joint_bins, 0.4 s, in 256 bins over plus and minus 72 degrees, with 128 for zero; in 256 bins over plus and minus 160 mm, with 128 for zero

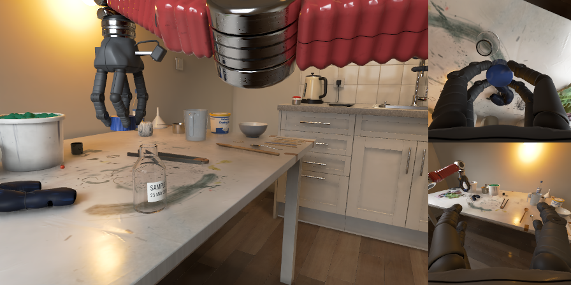R joints 32 14 6 126 81 -80 65, 493 -101 334, 40 92 -7, 92 -40 3, 126, tips 18 -74 147, 18 74 147, -18 74 147, -18 -74 147. L joints 63 72 -25 58 -118 112 125, 432 729 194, 0 0 -100, -87 50 0, 24, tips 19 19 145, 18 -21 145, -18 -20 145, -18 20 145. Torso joints 377. Camera -159 709 260, 95 -26 -19, -27 -96 1

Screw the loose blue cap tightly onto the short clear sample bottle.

128 128 128 128 128 128 128 255 128 128 128 128 128 128 128 128 128 128 128 128 127 130 120 139 138 126 165 19 128 128 128 128 128 128 128 128 128 128 128 128 128
